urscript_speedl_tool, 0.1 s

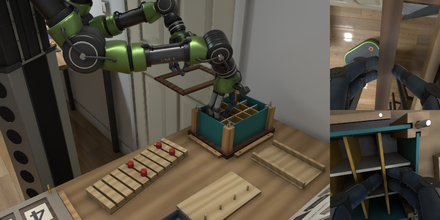R 165 479 801, -11 99 -8, -79 -13 -59, 7, tips 0 -13 145, 12 11 147, -12 12 146. L 46 423 1056, 0 100 0, 61 0 -79, 17, tips 0 18 145, 12 -16 146, -12 -16 146. Base. Camera 566, -1 49 87, 100 2 0

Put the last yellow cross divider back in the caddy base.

speedl(in_tool([0.000, 0.000, 0.000, 0.00, 0.00, 0.00]), a=5) # right
rq_move(233) # right
set_thumb([0.000, 0.000, 0.000]) # right
set_index([0.000, 0.009, 0.000]) # right
set_middle([0.000, 0.000, 0.000]) # right
speedl(in_tool([0.000, 0.000, 0.000, 0.00, 0.00, 0.00]), a=5) # left
rq_move(251) # left
set_thumb([0.000, 0.000, 0.000]) # left
set_index([0.000, 0.000, 0.000]) # left
set_middle([0.000, 0.000, 0.000]) # left
set_base([0.000, 0.000, 0.00])
